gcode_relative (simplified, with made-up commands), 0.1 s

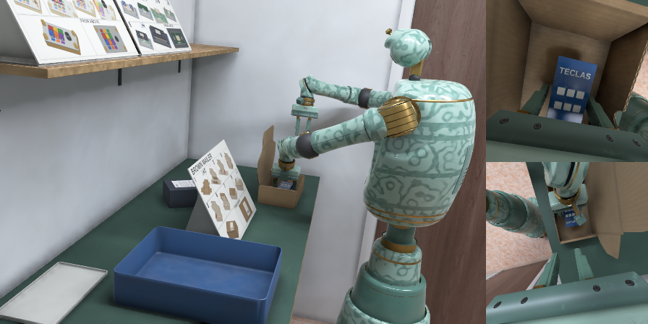R 489 -200 1078, -4 22 -98, 98 22 1, 30. L 492 -74 846, 4 -20 -98, -98 -19 0, 67. Base. Camera -154 1709 1499, 41 -87 -27, -89 -45 8

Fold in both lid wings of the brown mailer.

T1 G91 G1 X7.3 Y-0.6 Z-1.9
T2 G91 G1 X-1.8 Y4.5 Z25.4 A0.5 B0.1 C0.0 S61.4
